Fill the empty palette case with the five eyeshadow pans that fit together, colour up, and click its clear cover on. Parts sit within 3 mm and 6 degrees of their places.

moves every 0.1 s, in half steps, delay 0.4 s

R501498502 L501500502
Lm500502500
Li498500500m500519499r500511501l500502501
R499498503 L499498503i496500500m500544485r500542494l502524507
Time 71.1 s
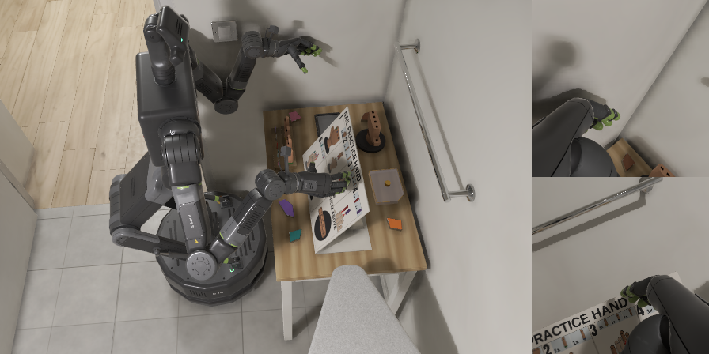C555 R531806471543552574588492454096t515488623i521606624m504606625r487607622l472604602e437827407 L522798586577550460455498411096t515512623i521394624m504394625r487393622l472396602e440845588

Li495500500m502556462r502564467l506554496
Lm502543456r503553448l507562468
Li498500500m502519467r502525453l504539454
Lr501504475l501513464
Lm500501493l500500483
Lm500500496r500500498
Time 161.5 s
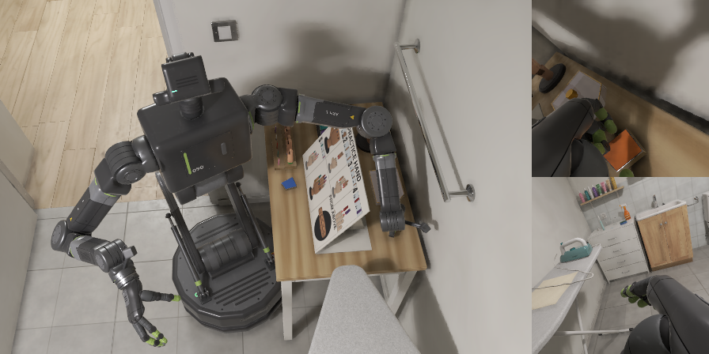C555 R421806357583552480481492402096t515488623i521606624m504606625r487607622l472604602e332827428 L591878463502600499467500405030t516484607i516422607m506457574r490460566l479461560e565784500

Lt501495500i501505500
Li501505500
Li501505500
Lt500502500i499500500
Lt499499499i500503499m500500499l500500499
Lt499497498i500503498m500500497r500500497l501500497
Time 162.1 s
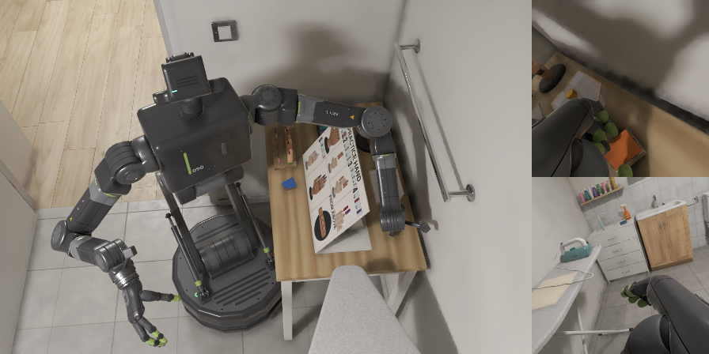C555 R421806357583552480481492402096t515488623i521606624m504606625r487607622l472604602e332827428 L591878463502600499467500405021t517479606i517428607m506457574r490460566l479461560e565784500

Lt500498499
Lt501496499i501505499m500500497r500500497
Lt501496499i501506499m500500497r500499497l500499498
Lt500495499i501507499m500500497l500499498
Lt500494498i501507498m500500497r500499497l500499498
hold
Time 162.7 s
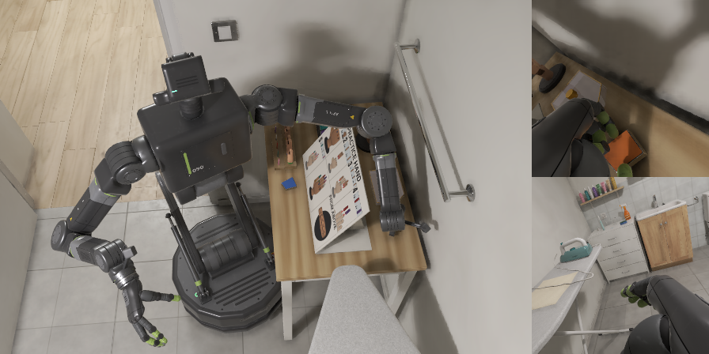C555 R421806357583552480481492402096t515488623i521606624m504606625r487607622l472604602e332827428 L591878463502600499467500405020t516478606i517430607m506457572r490460564l479461558e565784500

Lt500493497i501508497m500500497r500499498l500499498
L501488497502502499500
L503464491504506499500t500492497i501509497m500499497r500499498l500499498
L509438482506510498500
L512424473508516498500m500499498r500499498l500499498
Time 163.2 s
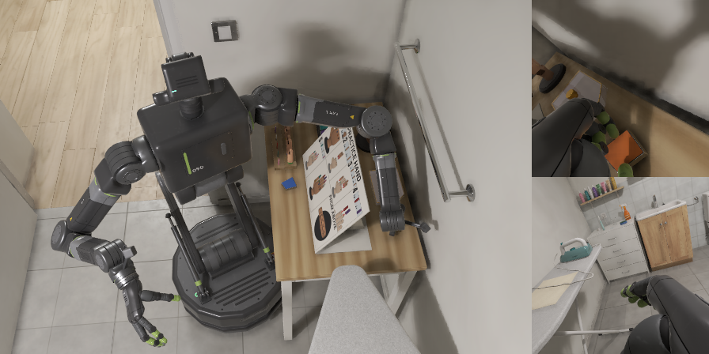C555 R421806357583552480481492402096t515488623i521606624m504606625r487607622l472604602e332827428 L591878463502600499467500405020t517478607i517430608m506457567r490459560l479460555e565784500

L514418466510520497500e501464489
L515418462511526496500e500462479
L514416460511530494500
L512416460512532492500
L510420465512534492500
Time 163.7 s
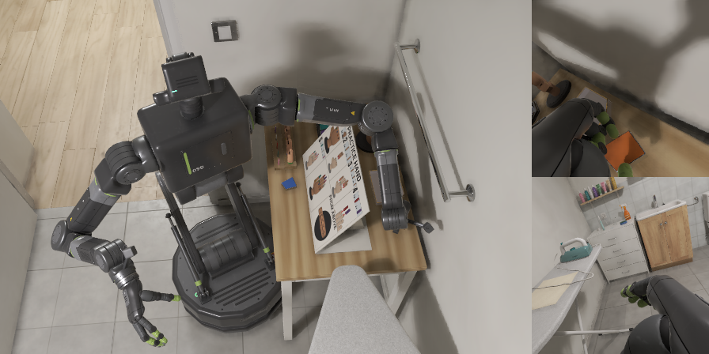C555 R421805357583552480481492402096t515488623i521606624m504606625r487607622l472604602e332827428 L593865459503600503459504409020t517478607i517430608m506456564r490458557l478458552e565780500

L505426469512534490500
L500434473511534488500
L496440474510534486500e498468501
L493446479510534486500
L491448480510536486500
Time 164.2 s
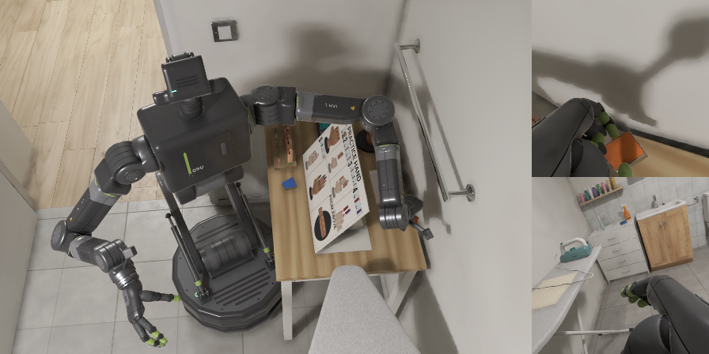C555 R421806357583552480481492402096t515488623i521606624m504606625r487607622l472604602e332827429 L596844450511599511436516424020t517478607i517430608m506455563r490457557l478458551e565771497

L489452485510536486500
L487456485510536486500
L488462487510534484500
L488464487510534484500
L486468488512534486500e499484509
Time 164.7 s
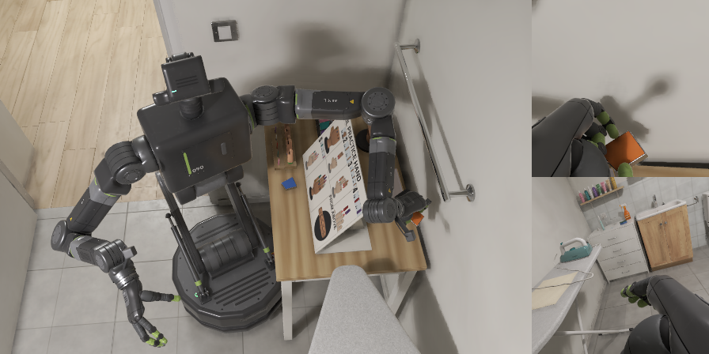C555 R421806357583552480481492402096t515488623i521606624m504606625r487607622l472604602e332827429 L596830444527595514419530450020t517478607i517430608m506455563r490457557l478458551e565764497

L485468486512534486500e497478509
Re499502498 L485470486513534483500
L486476488513534483500e500496515
L486472483512534486500e503506522
L488482487515532487500e505520523
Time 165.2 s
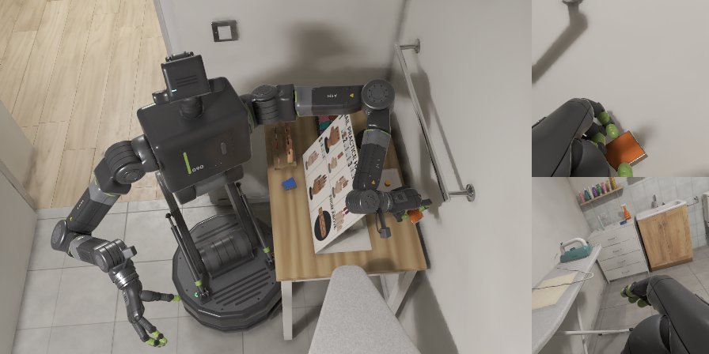C555 R421805357583552480481492402096t515488623i521606624m504606625r487607622l472604602e332827429 L593820440543589513413545480020t517478607i517430608m506455563r490457557l478458551e565760501

L489480485516534484500e504518524
Re501498502 L488480483516534484500e504520526
L490488482519532486500e505524523
L490484482517532486500e502516525
L490492482519532488500e503516522
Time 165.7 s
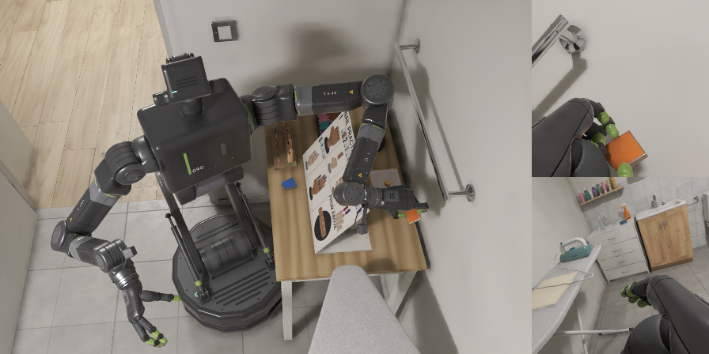C555 R421805357583552480481492402096t515488623i521606624m504606625r487607622l472604602e332828428 L590813437558581508419557512020t517478607i517430608m506455563r490457557l478458551e565759505

L489492480522532489500e501514523
L491490478522530491500e502510520
L491496480522530491500e502508520
L491498480523530493500
L490500482523528495500
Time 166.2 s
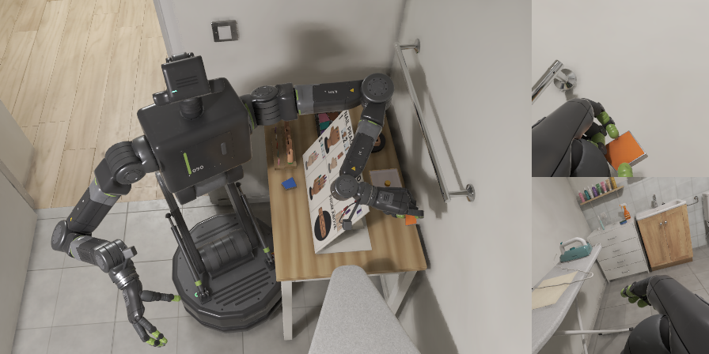C555 R421806357583552480481492402096t515488623i521606624m504606625r487607622l472604602e332828429 L588810432569572502434561544020t517478607i517430608m506455563r490457557l478458551e566764511

L491500486518522496500
L495500491510512499500
hold
hold
hold
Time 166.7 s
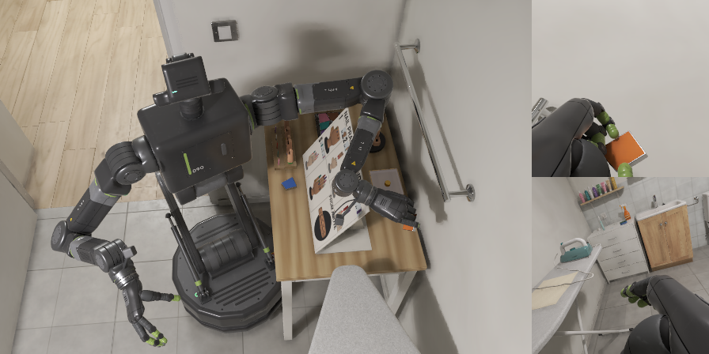C555 R421805357583552480481492402096t515488623i521606624m504606625r487607622l472604602e332828428 L586809426574567499453553570020t517478607i517430608m506455563r490457557l478458551e565765515

B500500502
B501498510
B502496522
B503494535
B503493545
B504491556
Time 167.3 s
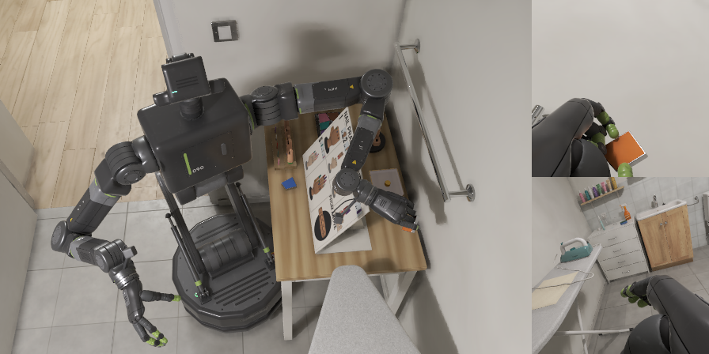C555 R421805357583552480482492402096t515488623i521606624m504606625r487607622l472604602e332828428 L586810426574567498455551573020t517478607i517430608m506455563r490457557l478458551e565765516

B505490563
B505488570
B506488576
B506487579
B507487581
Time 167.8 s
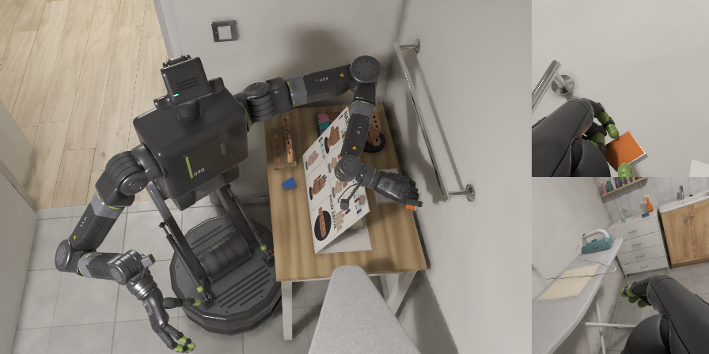C555 R440805354585552493497492400096t515488623i521606624m504606625r487607622l472604602e339828412 L591810448573567510444551565020t517478607i517430608m506455563r490457557l478458551e559765531

B506487580
B506488578
B506488575
B506489569
B505490560
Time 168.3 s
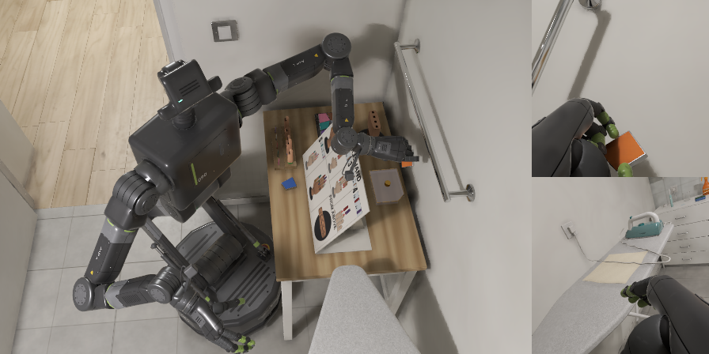C555 R473805355584552518525492404096t515488623i521606624m504606625r487607622l472604602e360828384 L592809488568567530428552547020t517478607i517430608m506455563r490457557l478458551e538765558

B504491552
B503493542
B502495531
B501497518
hold
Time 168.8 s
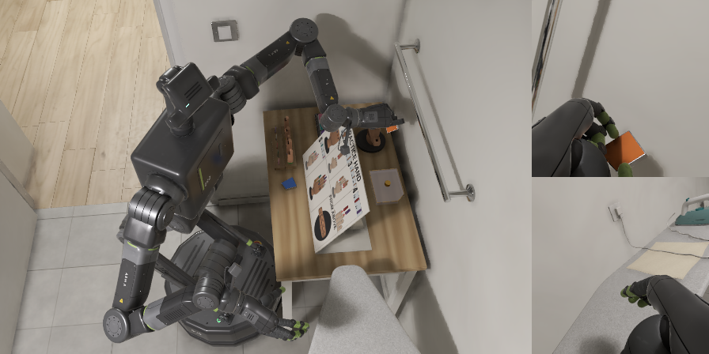C555 R502806364577552538549492413096t515488623i521606624m504606625r487607622l472604602e386828363 L584810522558567546419551527020t517478607i517430608m506455563r490457557l478458551e513765577

hold
hold
hold
L505506490504506513500
L510512480509512527500
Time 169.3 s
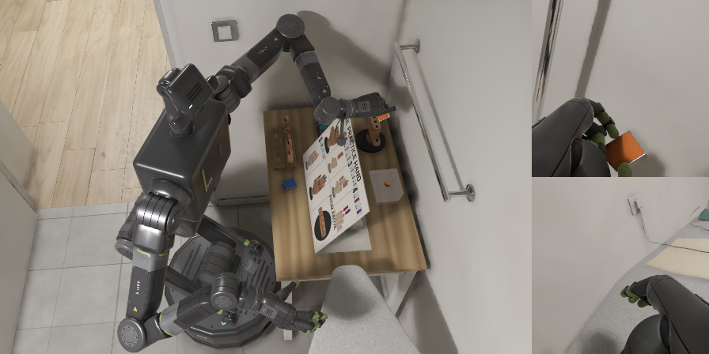C555 R510806368573552544555492417096t515488623i521606624m504606625r487607622l472604602e397828357 L580809533554567550417552521020t517478607i517430608m506455563r490457557l478458551e502765583

L511516475508516533500
L510518478507518534500
L509518482507520534500
L506518486507520534500
L503520489505522534500
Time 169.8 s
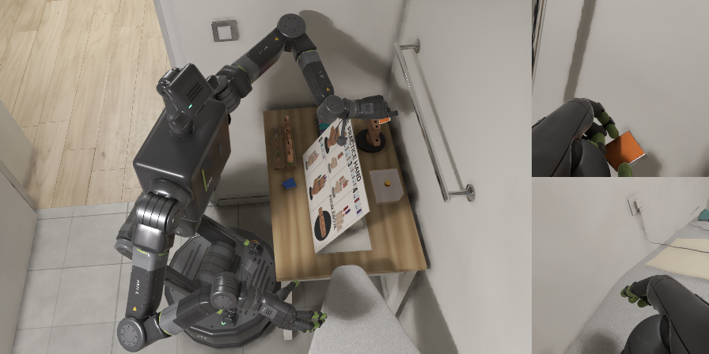C555 R510805368573552544555492417096t515488623i521606624m504606625r487607622l472604602e397828357 L581812530549572550413540527020t517478607i517430608m506455563r490457557l478458551e503764582

L500520494505524534500e496486501
L499522498502526533500e495494504
L496524499502526531500e496506506
L492526502501526529500
L491526505501526529500
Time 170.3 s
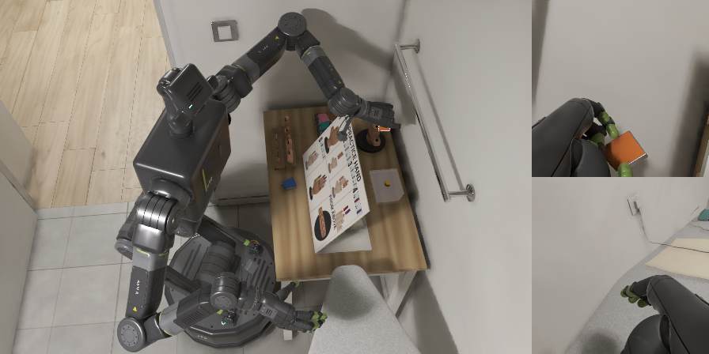C555 R510806368573552544555492417096t515488623i521606624m504606625r487607622l472604602e397828357 L582817526534581547411511545020t517478607i517430608m506455563r490457557l478458551e505761580

L489526506499526530500
L487528506499528530500
L486530509498528528500
L484530509496530527500
L481528512496530527500
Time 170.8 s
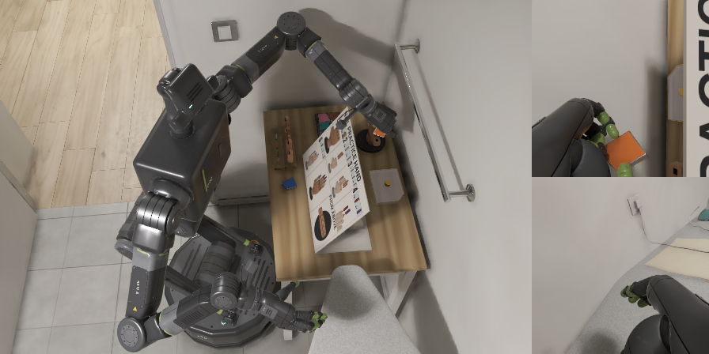C555 R510806368573552544555492417096t515488623i521606624m504606625r487607622l472604602e397828357 L580824526521588542424487564020t517478607i517430608m506455563r490457557l478458551e504761581

L480528515496530527500
L478530517494530527500
L477530520493530525500
L476528524493532523500
L473528528491532524500
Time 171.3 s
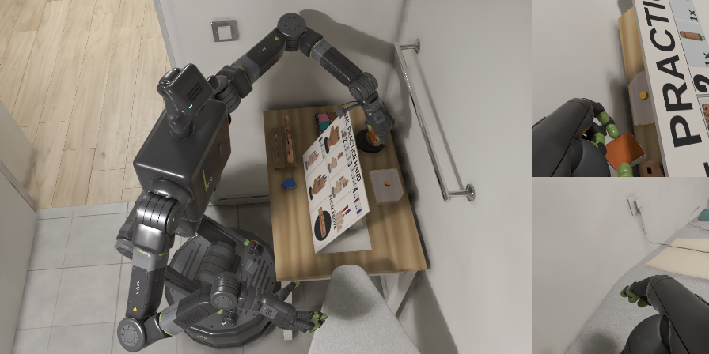C555 R510805368573552544555492417096t515488623i521606624m504606625r487607622l472604602e397828357 L575833529509593536448473581020t517478607i517430608m506455563r490457557l478458551e504763581

L472528532491532524500
L472526536490532522500
L470526543488532521500
L469524548488530521500
L467524555487530519500
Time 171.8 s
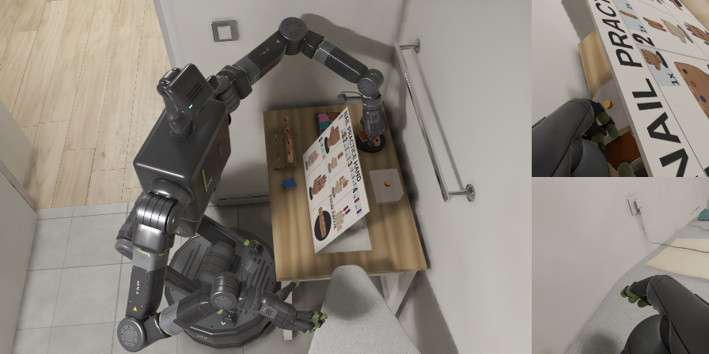C555 R510805368573552544555492417096t515488623i521606624m504606625r487607622l472604602e397828357 L569841534497596529479471593020t517478607i517430608m506455563r490457557l478458551e504767582

L465526562487532517500e502512499
L464532570486530515500
L464538577485528513500
L463546581486526509500
L465552582487524506500
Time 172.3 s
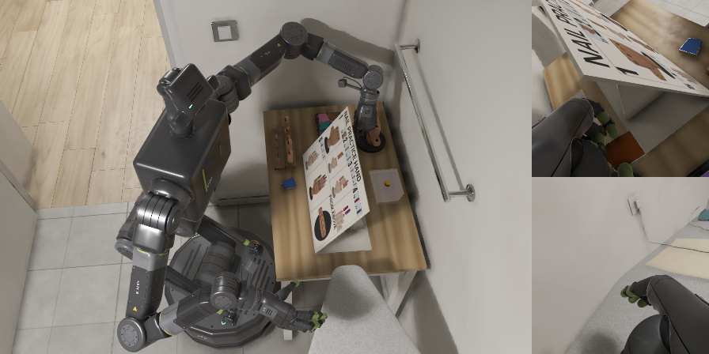C555 R510805368573552544555492417096t515488623i521606624m504606625r487607622l472604602e397828357 L560847547487597521510481598020t517478607i517430608m506455563r490457557l478458551e504772582

L470558577488520502500
L475560567490516501500
L483556545494510500500
L490548526496506499500
L495530510
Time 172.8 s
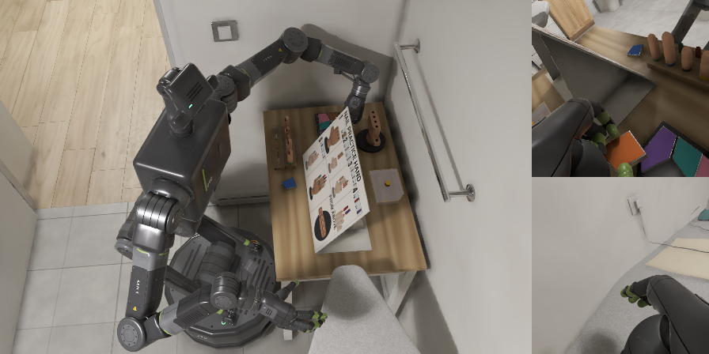C555 R510805368573552544555492417096t515488623i521606624m504606625r487607622l472604602e397828357 L551859567482598512534495594020t517478607i517430608m506455563r490457557l478458551e503778582

hold
hold
hold
hold
L502502499501500502500
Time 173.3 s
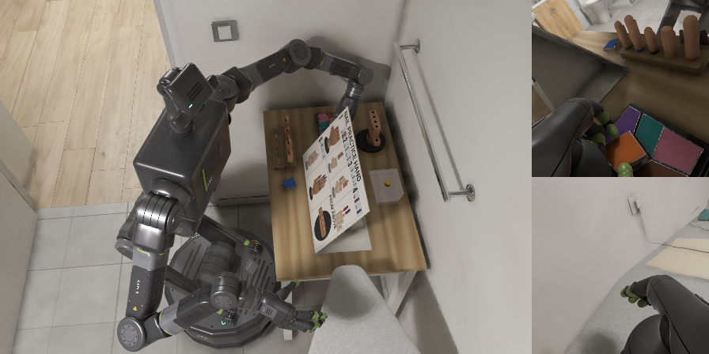C555 R510805368573552544555492417096t515488623i521606624m504606625r487607622l472604602e397828357 L548871575483598508540500592020t517478607i517430608m506455563r490457557l478458551e506786579

L502508499
L501512497499500503500
L499510498501500502500
L497508499501500502500
L496504501501500502500
L497502499501500502500
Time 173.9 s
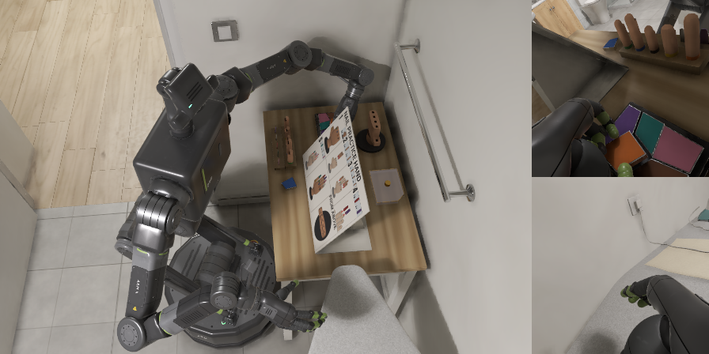C555 R510805368573552544555492417096t515488623i521606624m504606625r487607622l472604602e397828357 L548872575482598508540500592020t517478607i517430608m506455563r490457557l478458551e507787578

L497502499
L497502499501500502500
L499504498t499492497i502510496r499499499
L501502497
hold
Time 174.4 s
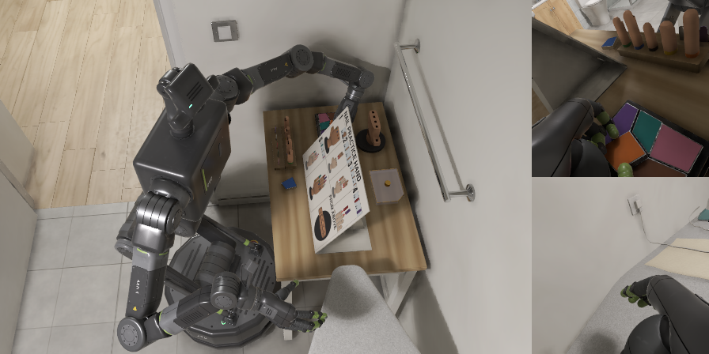C555 R510805368573552544555492417096t515488623i521606624m504606625r487607622l472604602e397828357 L548874575481598508540501592020t517478607i517430608m506455563r490457557l478458551e508790576

hold
hold
hold
hold
L498498501
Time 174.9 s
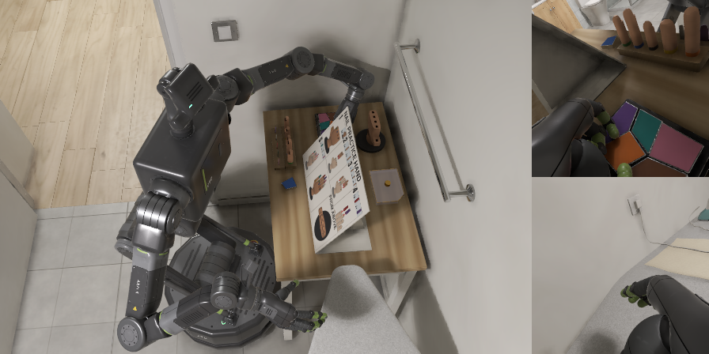C555 R510805368573552544555492417096t515488623i521606624m504606625r487607622l472604602e397828357 L548875575480598508540501592020t516478607i517430608m506455563r489457556l478458551e508791575

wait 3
Lt500496499i500505498
Lt501500500i500501500
Lt500501500i500499500
L499498498t499502500i500498500
Lt499503500i500497500
Lt499503500i499495500m500501503r500501502l500501501
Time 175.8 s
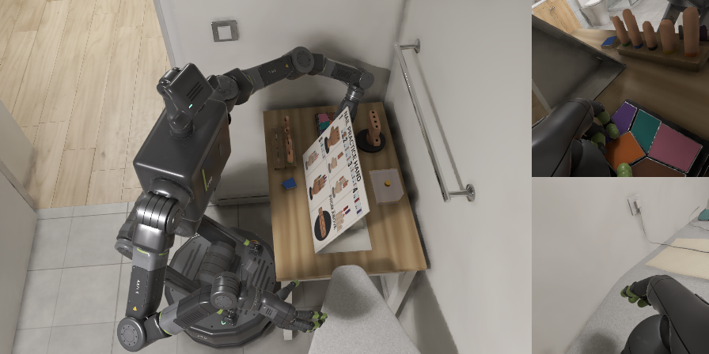C555 R510805368573552544555492417096t515488623i521606624m504606625r487607622l472604602e397828357 L547875575480598508540501592020t516478607i517430608m506455563r489457556l478458551e508791575

Lt500503500
Li500498500
Lt500501500l501500501
hold
hold
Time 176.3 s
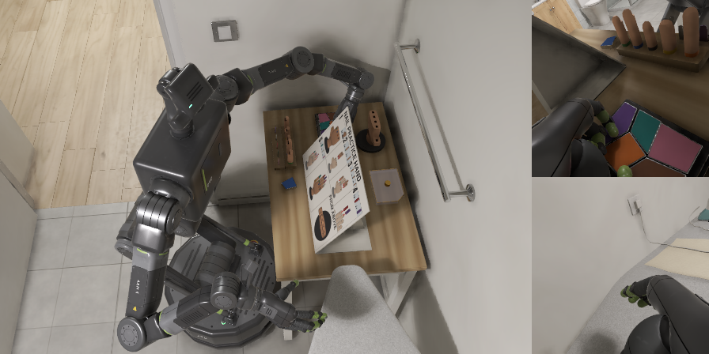C555 R510805368573552544555492417096t515488623i521606624m504606625r487607622l472604602e397828357 L547875575480598508540501592024t515481607i517427608m506456564r489457556l478458551e508791575

hold
L504478486502498499500t500502500i499497499m500500503r500501503l500500502
L510458472503494497500m500500505r500502504l500500503
L516446457505490496500m500500506r500501503l501502505
L520446450507488496500m500500505r500500502
L523450442508488493500r500500502l500500502
L527452439508486491500m500500502l500500502
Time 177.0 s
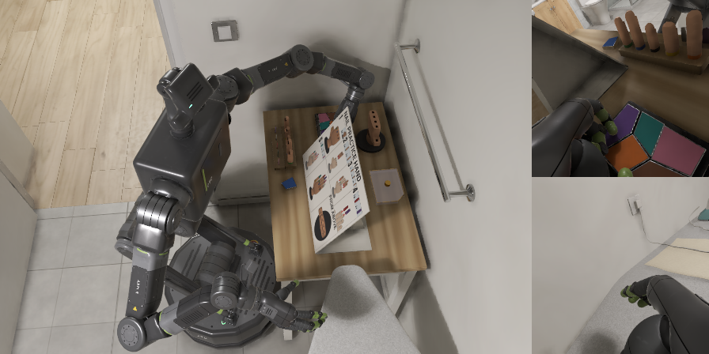C555 R510805368573552544555492417096t515488623i521606624m504606625r487607622l472604602e397828357 L548873574480598508539500592028t516483607i516423608m506457568r490458560l478459554e508790576

L527452435508484491500r500500502
L529452432508482491500r500500502
L529454432507482489500
L531452431508480487500r500500501e499476503
L532450429510478484500r500501501e504472499
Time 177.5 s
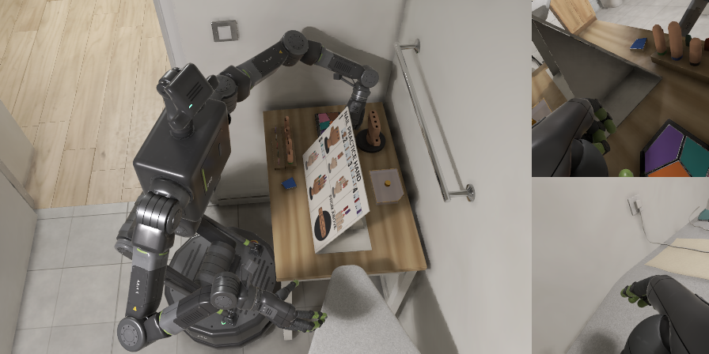C555 R510805368573552544555492417096t515488623i521606624m504606625r487607622l472604602e397828357 L554860560484598513528492596030t516484607i516422607m506457574r490459563l478460558e504780582

L533450426509474482500
L535448426507472481500
L534450430506472479500
L534452437507472477500
L532454442507470475500
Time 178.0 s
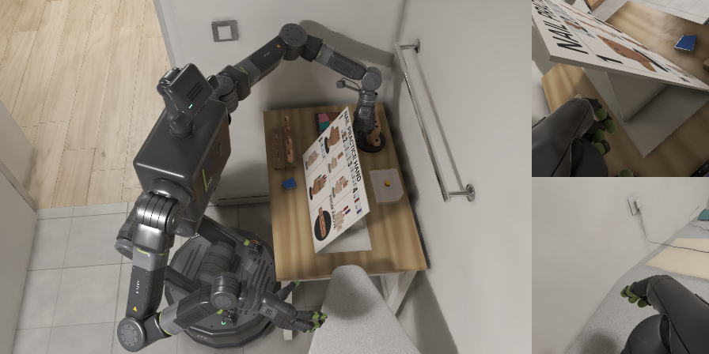C555 R510806368573552544555492417096t515488623i521606624m504606625r487607622l472604602e397828357 L562848543492598519510482598030t516484607i516422607m506457574r490460566l478461559e503774583

L530458448503472476500
L527460454502472474500
L525462459502472472500e504478499
L521464462499472471500
L519466467497472472500
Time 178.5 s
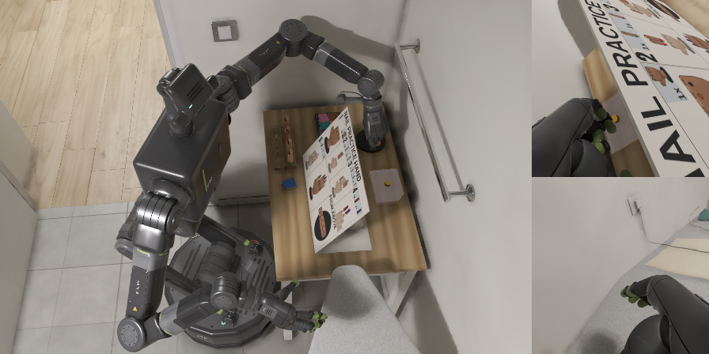C555 R510806368573552544555492417096t515488623i521606624m504606625r487607622l472604602e397828357 L571836527506597525480477595030t516484607i516422607m506457574r490460566l478461559e505769581

L514468470497474472500
L513470475495474470500
L510472478493474471500
L507472483493476471500
L504474486491478471500
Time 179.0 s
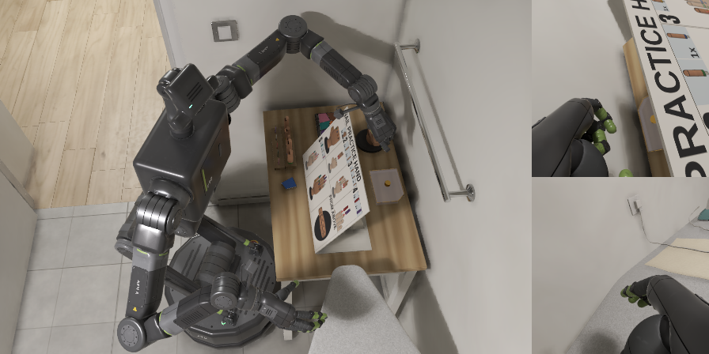C555 R510806368573552544555492417096t515488623i521606624m504606625r487607622l472604602e397828357 L578827517523593528453485587030t516484607i516422607m506457574r490460566l478461559e505764581

L503476489489476472500
L501478491489476472500
L498478492487478473500
L496480495485478473500
L494482500484478476500
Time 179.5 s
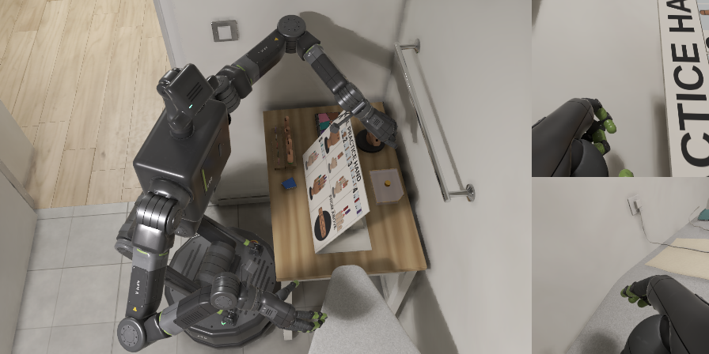C555 R510806368573552544555492417096t515488623i521606624m504606625r487607622l472604602e397828357 L580820512540587529434506575030t516484607i516422607m506457574r490460566l478461559e504765581

L490486503483478478500e497506503
L489488506481476481500
L488490508480478483500
L491494505487486492500
hold
